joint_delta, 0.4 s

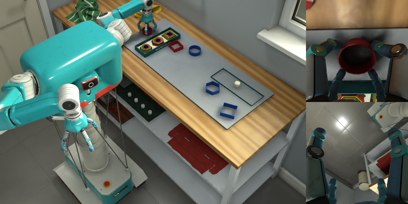R joints 108 66 -70 96 -64 105 148, 431 -241 387, 0 0 -100, 0 100 0, 126, tips 0 -73 123, 72 0 123, 0 72 123, -72 0 123. L joints -59 22 77 87 -117 97 50, -235 671 39, 0 0 -100, -66 75 0, 69, tips 0 41 123, 42 0 123, 0 -42 123, -41 0 123. Torso joints 416. Base. Camera 1206 -560 1459, -50 44 -75, 67 74 -2

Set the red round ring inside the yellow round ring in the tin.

Rt500500500 L500499499501500500500479t500491499i486500498m500514498r514500498
